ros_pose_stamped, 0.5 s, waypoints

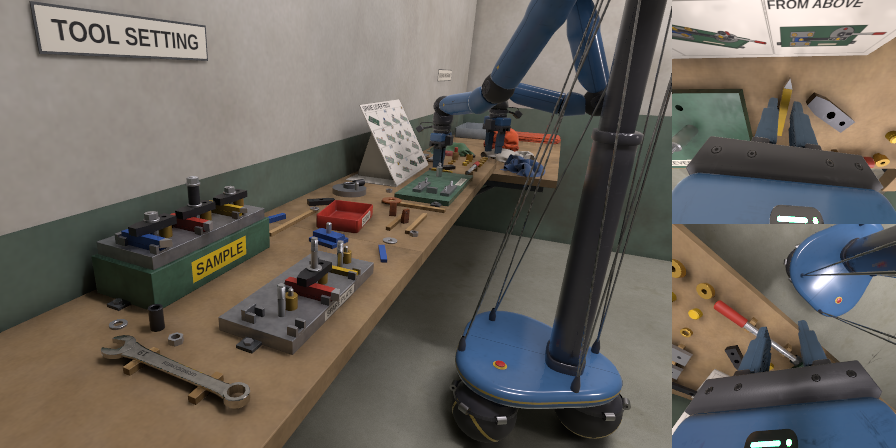R 249 -231 100, 0 0 -100, -79 61 0, 40. L 441 -164 33, 0 0 -100, -20 -98 0, 20. Base. Camera 54 1572 375, 41 -85 -33, -90 -44 3
right_pose: {position: {x: 0.2494, y: -0.2305, z: 0.0999}, orientation: {x: 0.443, y: -0.896, z: -0.001, w: 0.001}}
right_gripper: {position: 0.0399}
left_pose: {position: {x: 0.4411, y: -0.1638, z: 0.0328}, orientation: {x: -0.995, y: 0.100, z: 0.002, w: 0.002}}
left_gripper: {position: 0.0197}
base: {forward: 0.0000, left: 0.0000, turn_left: 0.000}

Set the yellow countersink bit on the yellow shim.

right_pose: {position: {x: 0.2495, y: -0.2305, z: 0.0998}, orientation: {x: 0.443, y: -0.896, z: -0.001, w: 0.001}}
left_pose: {position: {x: 0.4419, y: -0.1643, z: 0.0175}, orientation: {x: -0.995, y: 0.100, z: 0.001, w: 0.001}}
base: {forward: -0.0001, left: 0.0000, turn_left: 0.000}
